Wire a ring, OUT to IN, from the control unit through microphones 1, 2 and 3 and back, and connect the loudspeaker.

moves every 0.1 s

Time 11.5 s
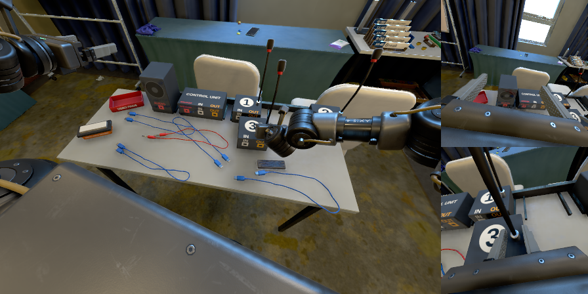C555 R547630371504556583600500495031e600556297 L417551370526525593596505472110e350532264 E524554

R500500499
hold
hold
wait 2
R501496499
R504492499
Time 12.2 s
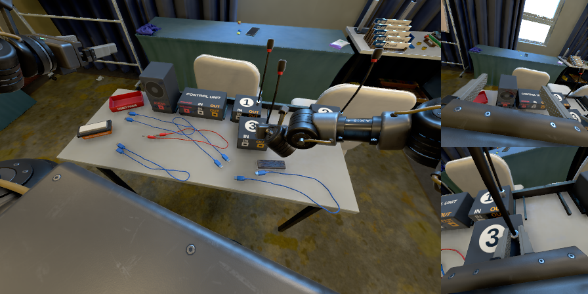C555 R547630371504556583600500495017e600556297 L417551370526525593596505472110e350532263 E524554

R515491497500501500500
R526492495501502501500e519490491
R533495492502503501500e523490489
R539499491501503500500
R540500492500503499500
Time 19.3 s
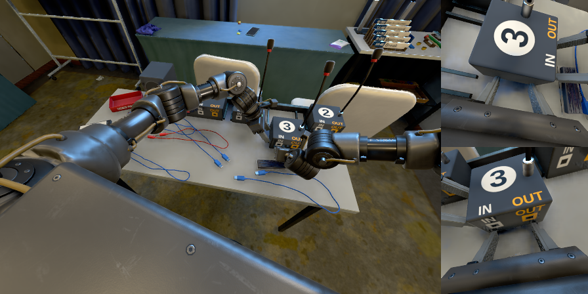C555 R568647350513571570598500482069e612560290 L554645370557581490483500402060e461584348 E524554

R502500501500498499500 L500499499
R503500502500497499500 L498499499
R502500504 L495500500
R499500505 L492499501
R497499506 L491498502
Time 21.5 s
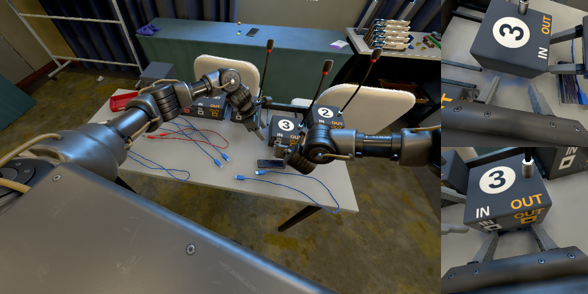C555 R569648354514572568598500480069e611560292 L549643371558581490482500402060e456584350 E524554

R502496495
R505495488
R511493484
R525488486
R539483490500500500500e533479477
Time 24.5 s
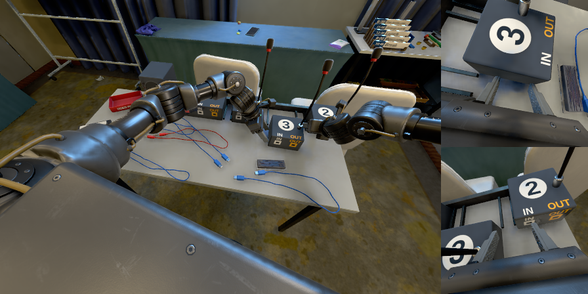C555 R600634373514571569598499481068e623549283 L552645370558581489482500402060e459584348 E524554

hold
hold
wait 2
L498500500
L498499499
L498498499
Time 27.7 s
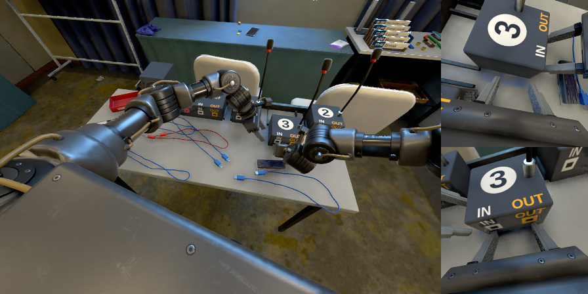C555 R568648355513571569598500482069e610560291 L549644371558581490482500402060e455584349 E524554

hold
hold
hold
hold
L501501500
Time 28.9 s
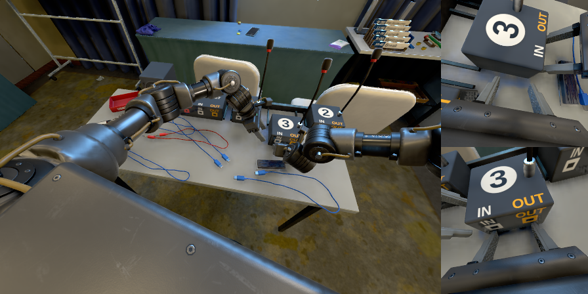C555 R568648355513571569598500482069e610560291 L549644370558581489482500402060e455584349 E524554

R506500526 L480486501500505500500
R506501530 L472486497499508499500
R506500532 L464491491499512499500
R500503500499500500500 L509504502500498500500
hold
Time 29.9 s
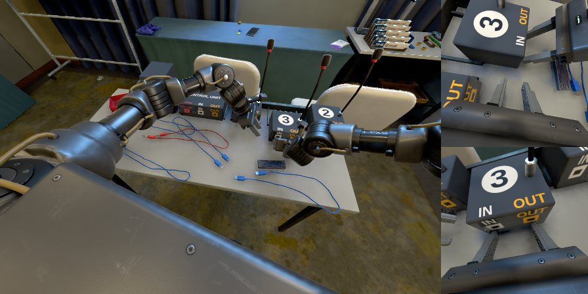C555 R569648361513572569598500482069e610560292 L543640370557581486477500403032e450582350 E524554

R503498501502500499500 L485499493500506500500
R503498502 L473498488500511499500
R503499503 L463498485499514499500
R503499504 L457497483499516499500e466490502
R503500505 L454497481499517499500e465487502
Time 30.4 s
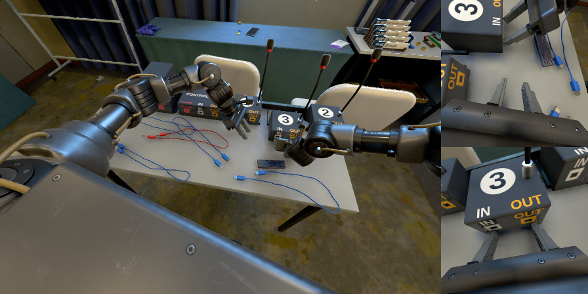C555 R570647362513571570598499482069e610560292 L530639365555580477461500408032e437580351 E524554

R502500506 L454497481499518499500e467484501
R501500506 L455497481499517499500e470483501
R500499506 L457497483499516499500e473480501
R500499505 L462498485499514499500e477481500
L471498489499511500500e485484500
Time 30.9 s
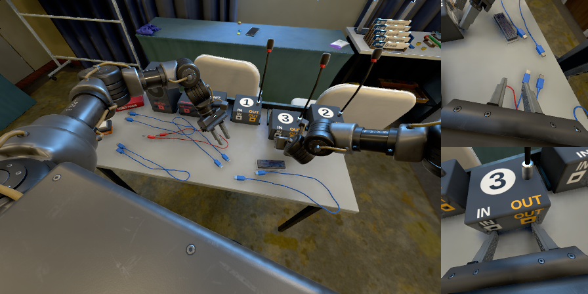C555 R571647364513571570598499482069e609560292 L504637354546579459433501426032e420571351 E524554

R501500503 L481499492499508500500e491487500
L489499496499505500500
L494500498
L498500499500501500500
hold
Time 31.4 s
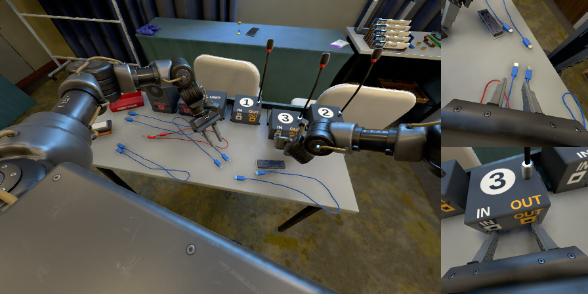C555 R571647364513571570598499482069e609560292 L497637351543578455427501432032e417567351 E524554

L500500501
hold
R501500503 L502502499
R501500508 L506506495
R501500512 L510512490500501501500
R501499515 L514518486499502501500
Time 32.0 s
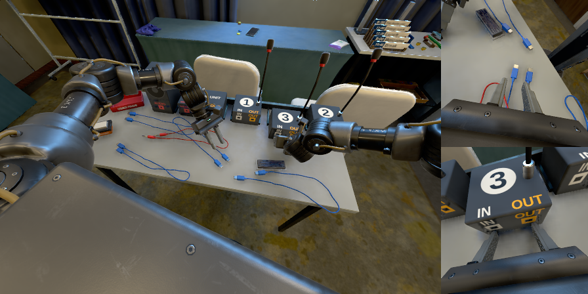C555 R571647366513571569598499482069e608560293 L500639349542579455426500432032e419569351 E524554

R502500517 L516521485
R503500518 L513521488
R503499518 L508517492
R503499517 L505512496
R503499517 L502507498500501500468
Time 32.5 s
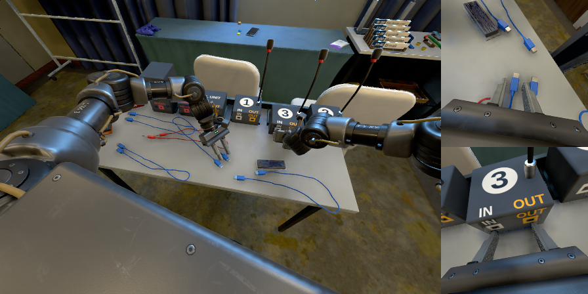C555 R571647372513571569598499482069e606561294 L506649343541578453426499433032e424575351 E524554

R503499518 L501503500
R503499518
R503499517
R504499516501501500500
R504499514
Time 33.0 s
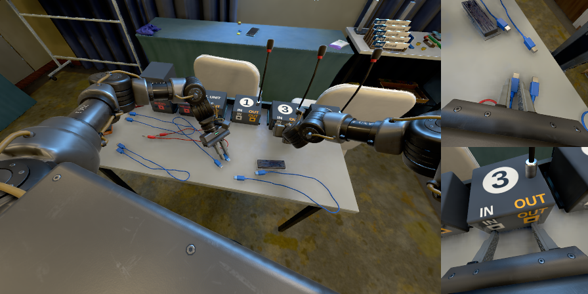C555 R572647378513571569598499482069e602562295 L506649343541578453425499434015e424576351 E524554

R503499512
R502499511
R502499510
hold
hold
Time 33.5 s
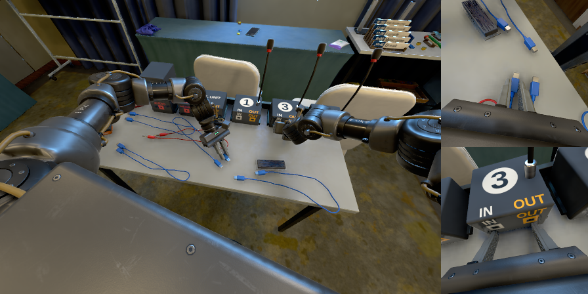C555 R573647382513571569598499482069e601562296 L506649343541578453425499434015e424576351 E524554

hold
R499494497 L500492501500498500500
R498488491500498500463 L500483501500496500500
R494482481500495500500 L501474501500493500500
R491480475500493500500e518478493 L503471502500489500500
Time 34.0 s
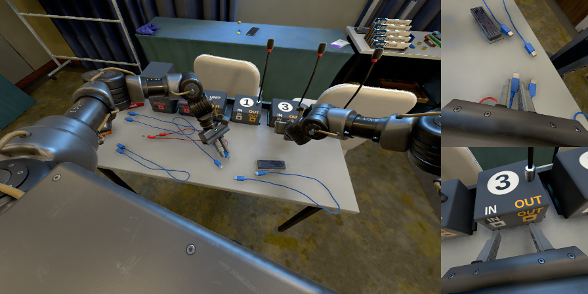C555 R572643378511571570599499485052e605558294 L506643343544578456429499429015e421573350 E524554

R488486476500488500500 L504478505500485500500
R484494479499484500500 L505489508500483500500
R482499479499482500500 L507497510499482499500
R483499480499481499500 L507500511500482499500
R483499479499481499500 L506500510500482500500
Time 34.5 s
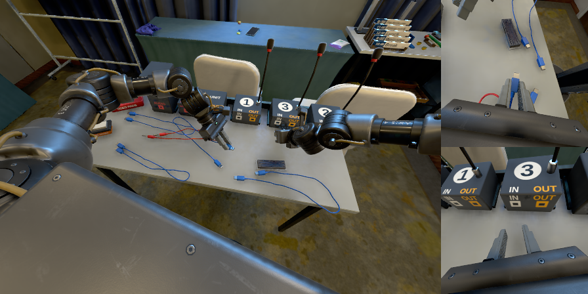C555 R564639366491571570599498514032e614551289 L509637348555578471455499411015e413574347 E524554

R482498479499482500500e518503489 L505500510500481500500
R483499479499482500500e517506488 L505500510500481500500
R483500479499481500500e514501491 L506500510500482500500
R483499479500481500500e510497493 L506500511500482500500
R484499479500482500500 L505500510500481500500
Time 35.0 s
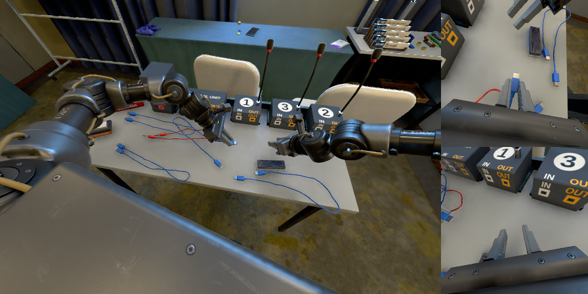C555 R554638354469572562588498547032e621551284 L512637354562578492488499401015e409577345 E524554

R483499478499482500500 L504500510500481500500
R484499477499482500500 L504500510500482500500
R484499477499481499500e506504494 L505500511501482500500
R484499478499481499500e506505495 L505500510501482500500
R484499478499481500500 L504500510500481500500
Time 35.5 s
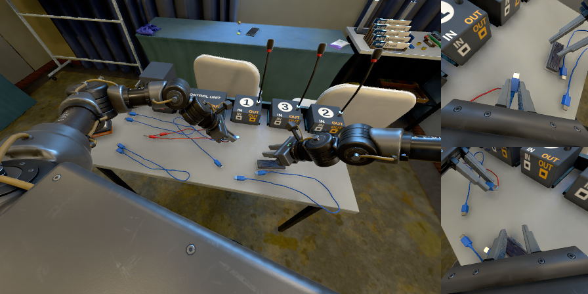C555 R546638343452573548569497572032e624552282 L514637359561578512520499402015e411580345 E524554

R484498478499482500500 L503500510500481500500
R484499477499482499500 L503500510500482500500
R484499477499482499500 L503500510500482500500
R485499477499481500500 L503500510500481501500
R485499477499481500500 L503500510500481501500
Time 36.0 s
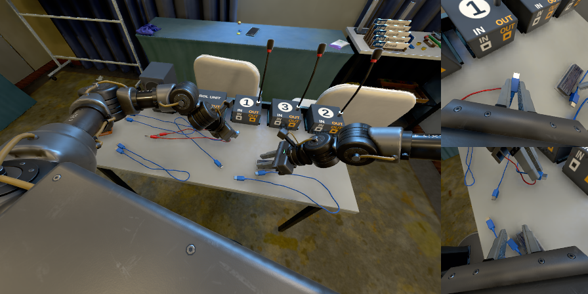C555 R537637330439575526537498593032e623550283 L516638365552578534555499417015e417581347 E524554

R486499477499482500500 L504500510500482500500
R487499479499484499500 L503500510500482500500
R490499484499488499500 L502500510500481500500
R493499489499491500500 L502500509500481501500
R496499493500494500500 L503500509500482501500e534490508
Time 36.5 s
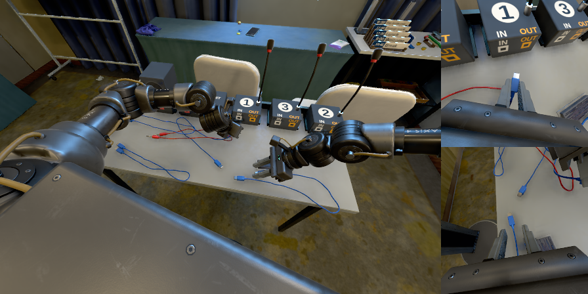C555 R531637320435575508511500599032e620548286 L518638370538578549581498441015e431581350 E524554

R498500496500497500500e496496503 L503500509500481501500e537481510
L502500509500481500500e539475508
L502500510500481500500e538474507
L502503513500483500500e533479504
L503505517500486501500e527484502
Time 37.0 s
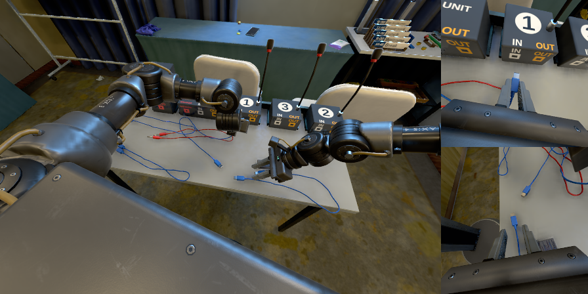C555 R530637319435575506509500600032e618546286 L519638376521578559595499468015e449570354 E524554

L503507519500490500500e517488501
L502507518500494500500e510490501
L502506513e505492501
L502503508500499500500e503494501
Le502497500
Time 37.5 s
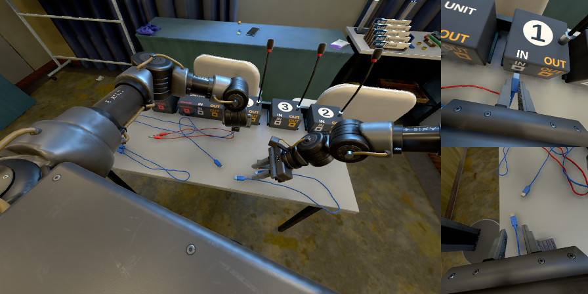C555 R530637319435575506509500600032e618546286 L520641385512578561598499481015e455565354 E524554

L500500500
hold
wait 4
L500499499
hold
hold
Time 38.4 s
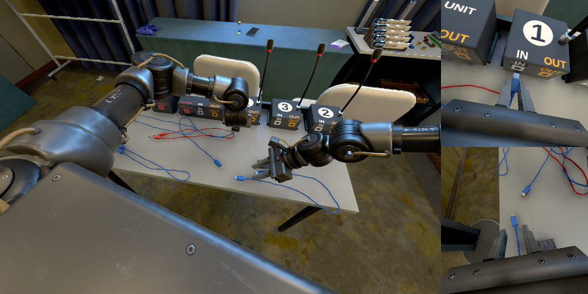C555 R530637319435575506509500600032e618546286 L520641384512578561598499481015e455565354 E524554

L500500500
hold
L501500503
L502500507
L502500508
L502499508
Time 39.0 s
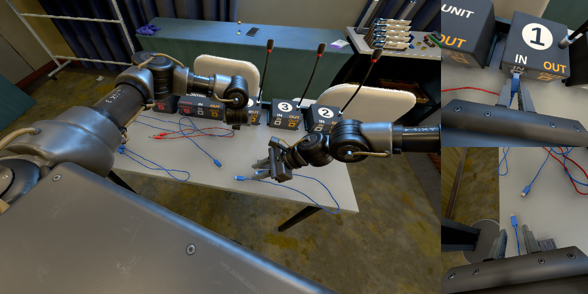C555 R530637319435575506509500600032e618546286 L521642387512579561598499481015e456565354 E524554

L501499506
L501500504
hold
hold
hold
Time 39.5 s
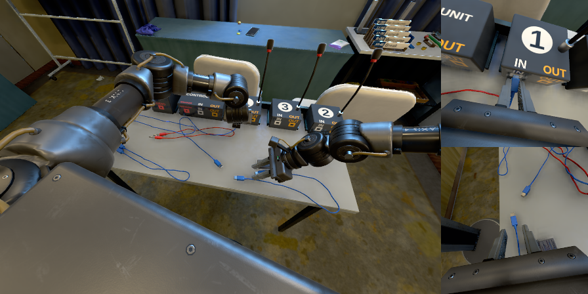C555 R530637319435575506509500600032e618546286 L521641389512579561598499482015e455564354 E524554

R494505500500499500500 L501500504501500499500
R487511500 L502500507
R481517501500499500500 L502500508
R479520502 L502500507501500500500
R483520502500499500500 L501500505
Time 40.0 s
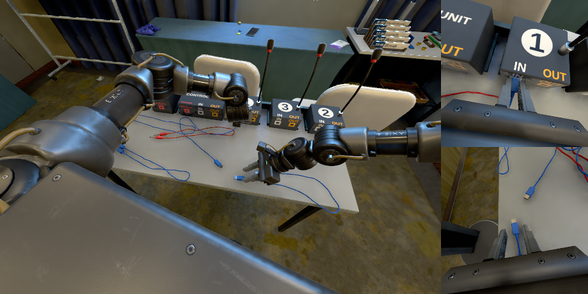C555 R522644319434575505507500600032e613553291 L522641391512578561598499482015e456564354 E524554

R489517501
R494512500
R497508501
R499504501
hold
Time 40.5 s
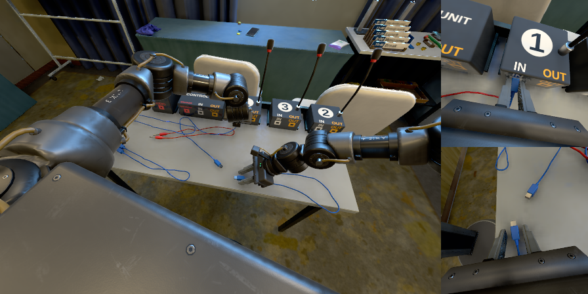C555 R519649320434575505506500600032e609558293 L521641391512578561598499482015e456564354 E524554

R500500500499500500468
hold
hold
hold
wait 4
L501500501
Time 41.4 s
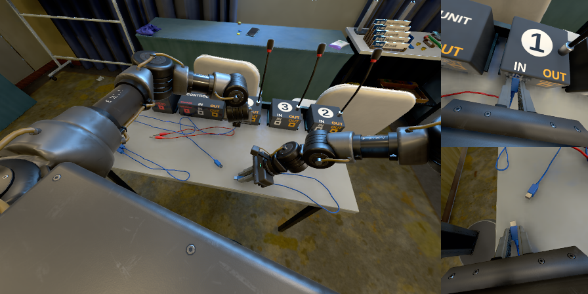C555 R519649319434575504506500600014e609558293 L521641391512578561598499482015e456564354 E524554

L500500498500500500500
hold
hold
hold
R500492500500502500500 L500500498500500500515
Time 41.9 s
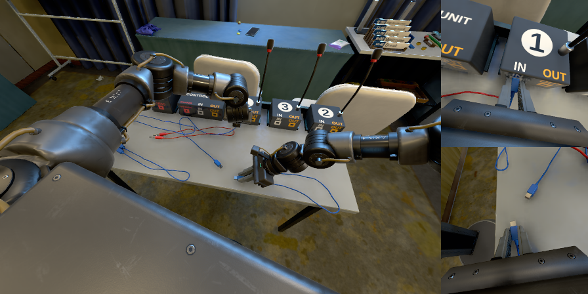C555 R519649319434575504507500600014e609558292 L521641390512578561598499482015e456564354 E524554

R501483501500504500500
R502474503501507500500
R505471507500511500500
R510479513500515500500e509484494 Le500500500
R514489518500517500500 L500499499
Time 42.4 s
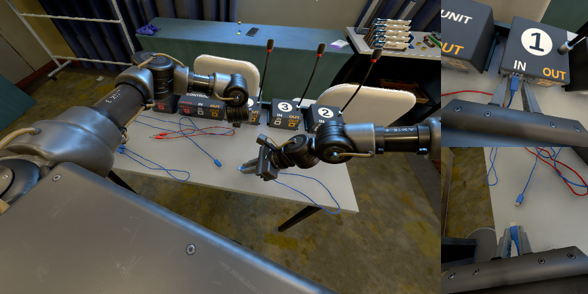C555 R522637324437576518527500596014e613549290 L521641390512578561598499482030e456564354 E524554

R515497520500518500500 L499494496500501500500
R517499521500519500500 L499487491500502500500
R518500521500519500500 L497481486500504500503
R518500521500519500500 L495479482499507500500e490479503
R517500521501519500500 L494487484499511500500
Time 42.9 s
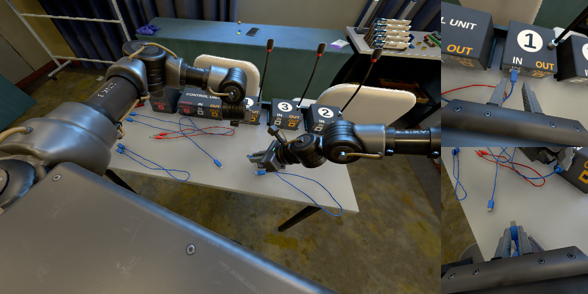C555 R532637335447575538559501581014e617550287 L520633383518578560596499473033e452559355 E524554

R517500521501519500500 L494496489500515500500
R518500521500519500500 L493501490500518500500
R518500521500519500500 L493501490500519500500
R518500520500518500500 L493501489500518500500
R519500520500518499500e494497505 L494501489500518500500
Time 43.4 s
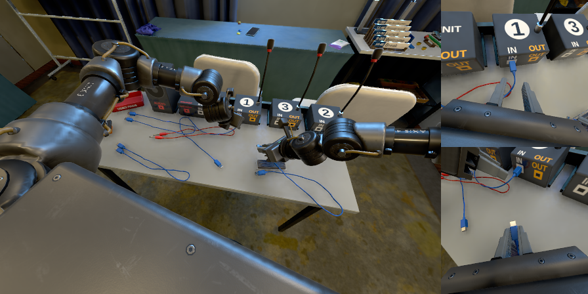C555 R542637347463575554583501556014e618552287 L516633377535578551582500443033e435558355 E524554

R519499520500519499500e492496507 L493501489499519500500
R519499520500519500500 L492501489499519500500
R518500519500519500500 L492501489500519500500
R519500519500519500500 L493501488500519500500
R519500519500519500500 L493501488500518500500
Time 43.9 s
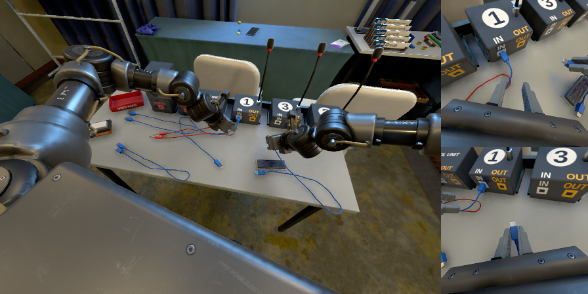C555 R551636357482576563596501526014e614551290 L513633372549579537560500420033e418560352 E524554

R520500520500519500500 L492501489500518499500e478498493
R519500519500519499500 L492501489500519499500e480498493
R519500519500519499500 L491501488500519500500
R516502520500516500500 L491501488500518500500
R514505522500513500500 L491502488499518500500
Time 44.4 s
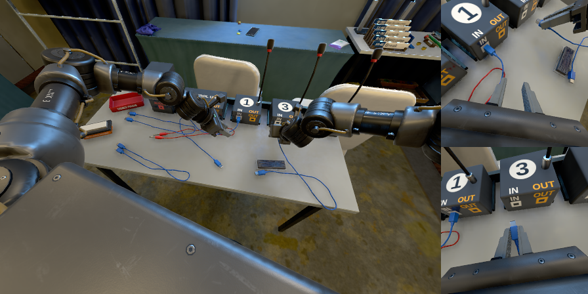C555 R562637369506576565599501490014e606553294 L508635365560578516526500404033e408560349 E524554

R510507521501509500500 L492502488499519501500
R506508519501505500500 L492501488500519501500
R504506514500503500500 L491501487500518500500
R502503508 L490501488500518500500
R501501503e496497502 L490501488500519500500
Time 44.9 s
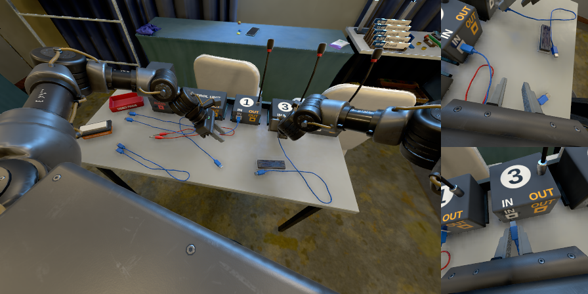C555 R564640376511576564598501482014e600557297 L503635359561579497495500400033e404559347 E524554

Re498497501 L490501487500519500500
L490501488500518500500
L490501488500518500500
L490501488500518501500
L490501488500518501500
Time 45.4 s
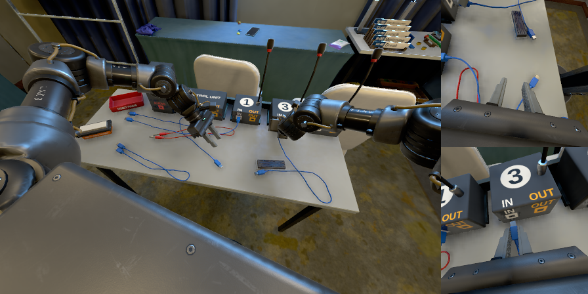C555 R565641377511576565598501482014e599556297 L497636352555579474458500409033e404556347 E524554

L490501488500519500500
L489502488500519500500e510491505
L489501489500517500500
L490500490500516501500
L492501492500513501500
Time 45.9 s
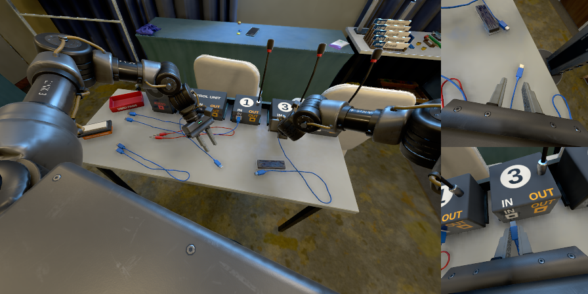C555 R565641377511576565598501482014e599557297 L492637346544579458431500428033e409553349 E524554

L495501494500509500500
L497501496500506500500
L498500498
hold
hold
hold
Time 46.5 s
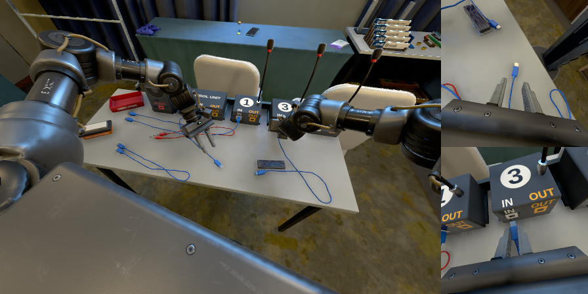C555 R564641377511576565598501482014e599557297 L490637344541579455426500433033e411552350 E524554

R501499505500501499500 L504505495500501500500
R502499509 L508510490
R502500511 L512516485
R502500511 L514520483
R502500511501500500500 L512520486
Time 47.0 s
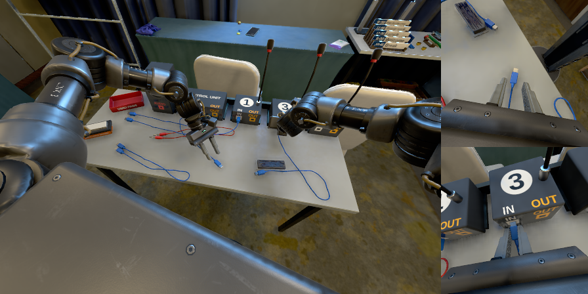C555 R565641381512576564598500481014e596557298 L495644339540579454425500433033e415557351 E524554

R502499511502500500500 L508517490
R502499510502500500500 L505512494
R502499508502500500500 L502507498
L501504500
L501502501499501500467
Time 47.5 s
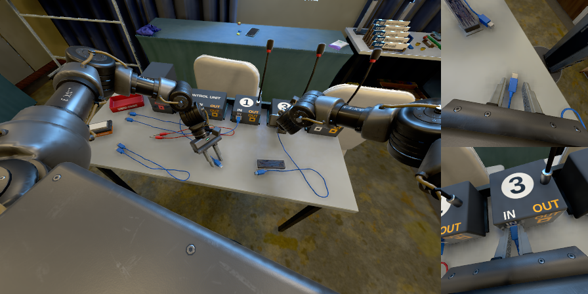C555 R566641384512575565598500481014e595558299 L498649336540580455425500433033e417561352 E524554

R501499503502500500500
R500499498501500500500 L500501502500500500500
R500499497500500500500
L500499499
hold
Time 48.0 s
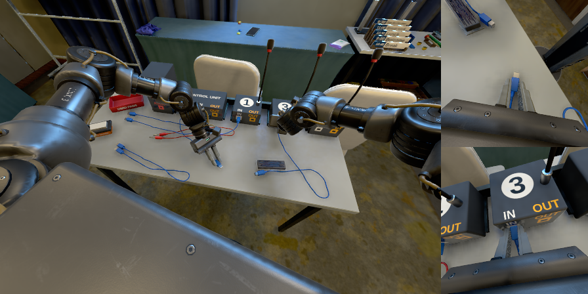C555 R566641382512575565598500481014e596558298 L498649335540579454425499434015e418561351 E524554

hold
hold
hold
R500499499500500500500
hold
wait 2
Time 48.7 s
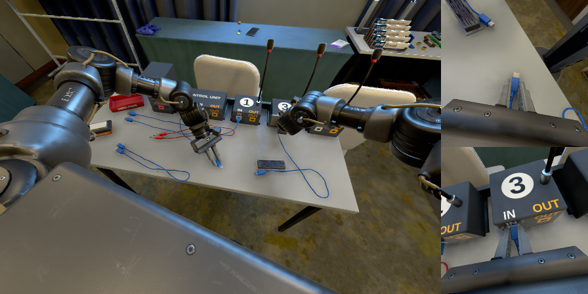C555 R566641383512575565598500481014e596558298 L498649335540579454425500434015e418561352 E524554

R500500500
hold
hold
hold
R500500499500500500515 L500492500500498500500
L500483500500496500500
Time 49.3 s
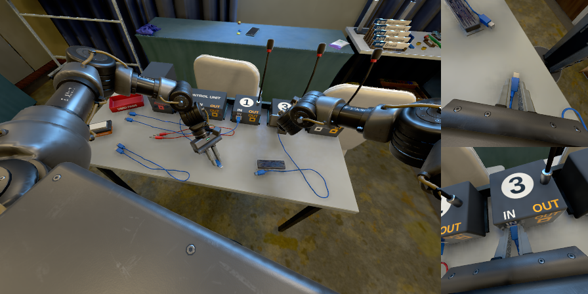C555 R565641383512575565598500481014e596558298 L498648336541579455426500433015e417560351 E524554

L500474502500493500500
L501471504500489500500
R500499500 L501479508500486500500
R500498499 L500490511499483500500
R499493494500499500500 L500497514499482500500
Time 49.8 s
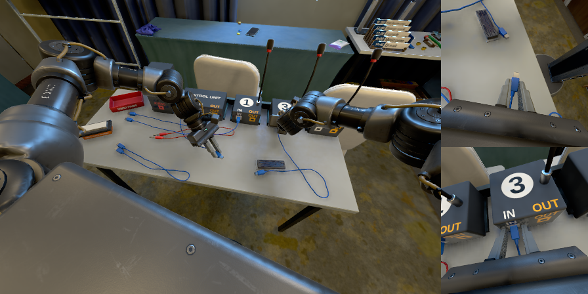C555 R565641383512575565598500481029e596558298 L498637339549579464442499418015e408556349 E524554

R498487489500498500500 L500499514500481500500
R496481483500496500503 L500500513501481500500
R495480480500493500500 L500499514501481499500
R495487482500488500500 L499500514500482500500
R495496485499484500500 L499500514500482500500
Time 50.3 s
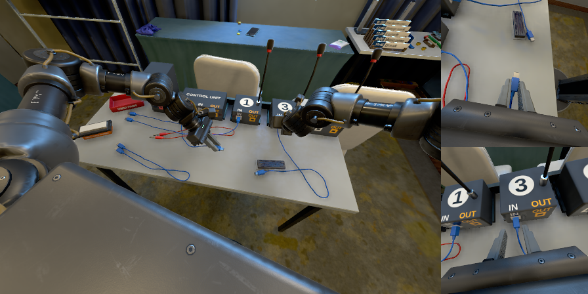C555 R564633374505575566600500493032e605551295 L498637347559579484474499403015e400559345 E524554

R495501486499482500500 L499500514500482500500e492499496
R495502486500481500500 L499500515500481500500
R495502486500481500500 L499500514500481500500
R494501486500481501500 L498500514501482500500
R494501485500481501500 L498500514500482500500
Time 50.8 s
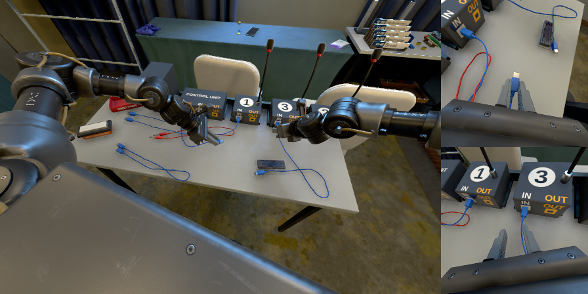C555 R560633366482575563596500528032e616549288 L497637355561579505509500400015e397560343 E524554

R495502485500481500500 L498500514500481500500
R495501485500481500500e511496492 L498500514500481500500
R495501484500481500500 L497500514500482500500
R495501485500482500500 L497500514501482500500
R495502484499482500500 L497500514501481500500
